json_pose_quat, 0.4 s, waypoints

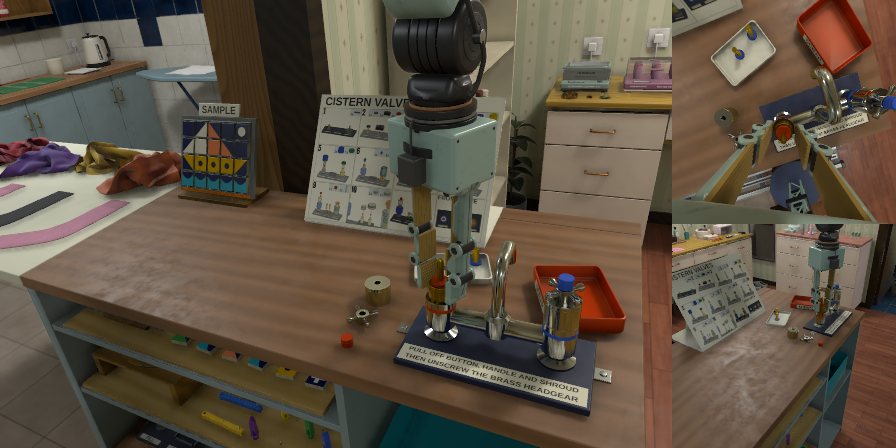R 744 -145 975, 0 0 -100, -47 -89 0, 45. Camera 141 -331 1399, 77 45 -46, 46 -88 -10
{"arm": {"position": [0.744, -0.145, 0.975], "rotation": [0.000, 0.971, -0.240, -0.002], "gripper": 0.045}}

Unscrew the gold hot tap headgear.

{"arm": {"position": [0.744, -0.145, 0.973], "rotation": [-0.001, 0.855, -0.518, -0.002]}}
